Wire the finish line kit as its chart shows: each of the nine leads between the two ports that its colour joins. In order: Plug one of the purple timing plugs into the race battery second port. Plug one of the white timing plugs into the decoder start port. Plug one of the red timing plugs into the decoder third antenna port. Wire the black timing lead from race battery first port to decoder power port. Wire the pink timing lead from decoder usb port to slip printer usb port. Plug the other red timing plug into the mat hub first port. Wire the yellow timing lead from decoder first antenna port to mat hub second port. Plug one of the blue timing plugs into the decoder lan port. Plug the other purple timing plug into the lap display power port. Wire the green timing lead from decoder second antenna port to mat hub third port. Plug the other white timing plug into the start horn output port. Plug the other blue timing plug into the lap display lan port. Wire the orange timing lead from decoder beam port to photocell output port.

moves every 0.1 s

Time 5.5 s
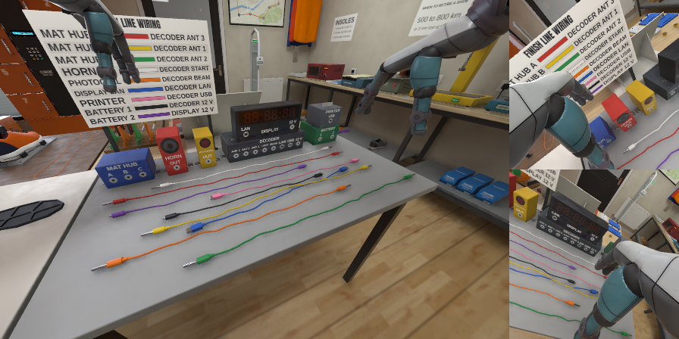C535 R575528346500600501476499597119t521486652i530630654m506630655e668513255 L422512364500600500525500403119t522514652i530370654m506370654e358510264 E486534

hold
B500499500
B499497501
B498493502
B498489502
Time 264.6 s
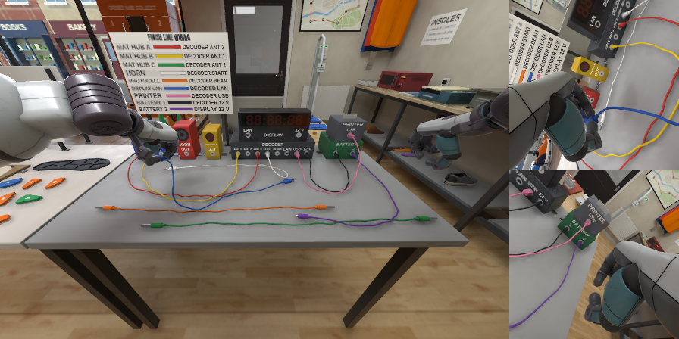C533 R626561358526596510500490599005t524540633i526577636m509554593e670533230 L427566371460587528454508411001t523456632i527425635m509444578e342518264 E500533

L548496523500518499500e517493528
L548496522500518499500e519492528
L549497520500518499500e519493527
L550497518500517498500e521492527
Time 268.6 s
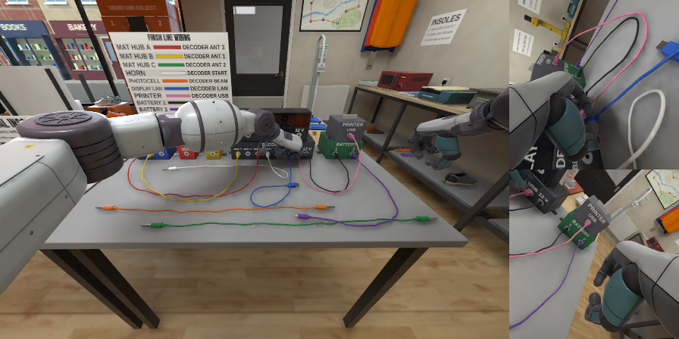C533 R626561358526596510500489599005t524540633i526577636m509554593e671533230 L537591417507586551400509499001t523456632i527425635m509444578e417535325 E500533

hold
L499499502498501500500t503487494i503514493
L499499504497501500500
L500500505
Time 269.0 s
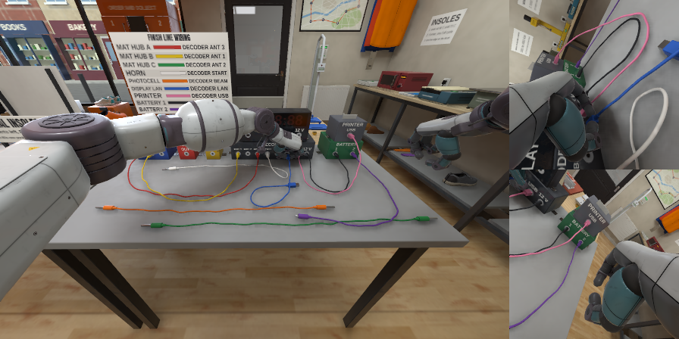C533 R626561358526596510500489599005t524540633i526577636m509554593e671533230 L537590418508587549400509500001t524456632i527425635m509444578e418536325 E500533

L500500505499500500500
L500500504
L500500503
L501500503
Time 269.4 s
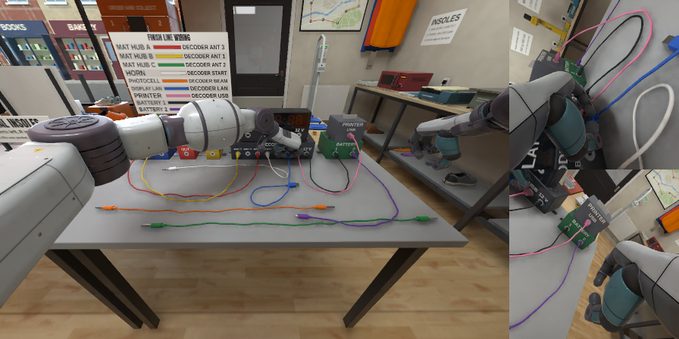C533 R626561358526596510500490599005t524540633i526577636m509554593e671533230 L537590420508587548400509500001t524456632i528425635m509444578e419537326 E500533

L501500503
L500500502
L499500503t503486494
hold
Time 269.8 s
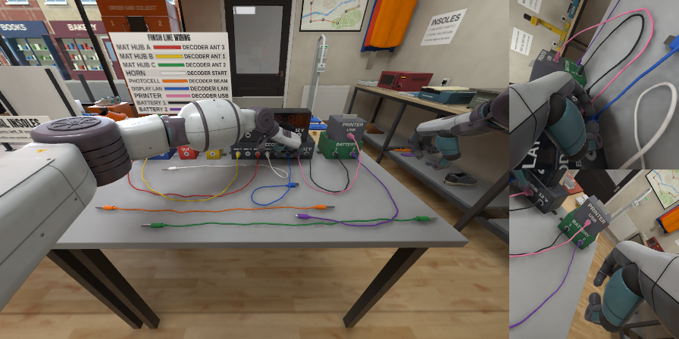C533 R626561358526596510500489599005t524540633i526577636m509554593e671533230 L537590420508587548400509500001t524456632i528425635m509444578e420537326 E500533

L500500502
hold
hold
L500500503t502484492i502516491
L500500504t502483492
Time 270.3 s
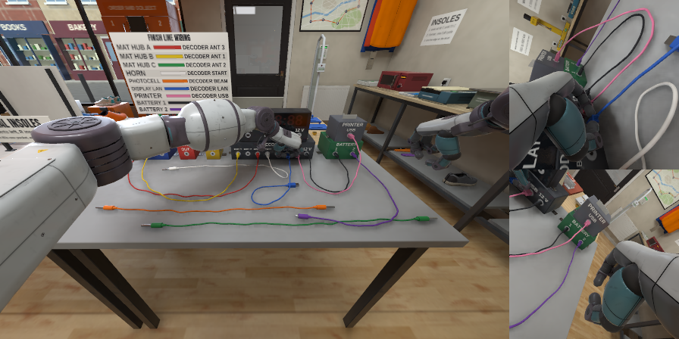C533 R626561358526596510500489599005t524540633i526577636m509554593e671533230 L537590420508587548400509500001t525456632i527425635m509444578e420537326 E500533

L500501505
L499501506
L499501507
hold
